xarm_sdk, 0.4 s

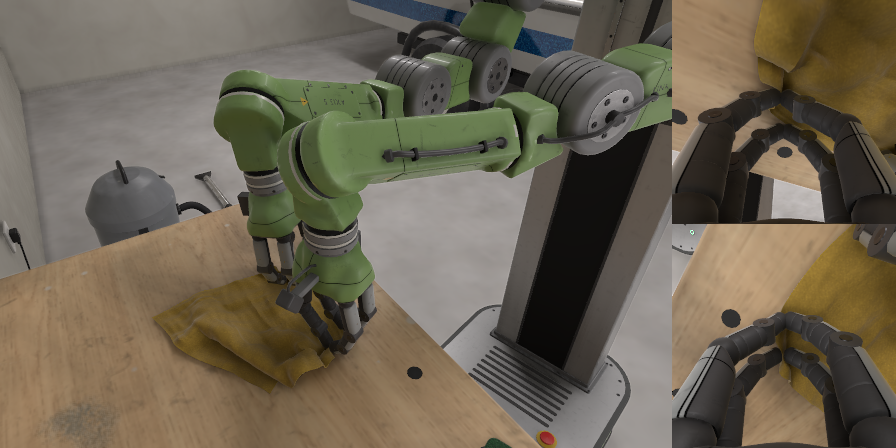R 622 -185 899, -6 12 -99, 90 44 0, 0, tips 18 -3 148, 18 7 149, -18 7 147, -18 -8 148. L 653 -62 896, -3 0 -100, 16 -99 0, 0, tips 18 3 147, 18 -10 147, -18 -4 148, -18 5 147. Camera 943 247 1364, -56 -59 -58, -71 70 -3
right.set_servo_cartesian([621.6, -184.9, 898.7, 180.0, -7.8, 115.9])
right.set_gripper_position(0)
right.move_thumb(18.4, -3.2, 147.6)
right.move_index(18.4, 6.5, 148.5)
right.move_middle(-18.4, 6.5, 147.4)
right.move_ring(-18.4, -8.2, 147.6)
left.set_servo_cartesian([652.9, -61.6, 896.0, -179.9, 1.7, 9.4])
left.set_gripper_position(0)
left.move_thumb(17.7, 3.0, 146.7)
left.move_index(18.4, -9.7, 147.2)
left.move_middle(-18.4, -4.3, 147.7)
left.move_ring(-18.4, 4.7, 147.2)

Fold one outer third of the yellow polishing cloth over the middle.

right.set_servo_cartesian([623.2, -184.2, 904.2, 180.0, -8.1, 115.9])
right.move_thumb(18.4, 29.4, 124.7)
right.move_index(18.4, -40.4, 111.6)
right.move_middle(-18.4, -36.3, 113.5)
right.move_ring(-18.4, 35.7, 113.7)
left.set_servo_cartesian([653.6, -61.8, 902.1, -179.9, 2.0, 9.4])
left.move_thumb(18.3, -27.8, 125.8)
left.move_index(18.4, 34.7, 115.4)
left.move_middle(-18.4, 39.9, 112.0)
left.move_ring(-18.4, -38.7, 112.6)
